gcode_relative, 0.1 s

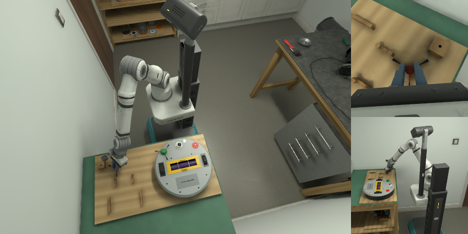R 468 457 908, 47 26 -84, 50 -86 1, 20. Base. Camera 189 784 1930, -14 -46 -88, -95 30 -1

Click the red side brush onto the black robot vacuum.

G91 G1 X-10.2 Y0.8 Z17.0 A-0.1 B0.0 C1.0 S0.2
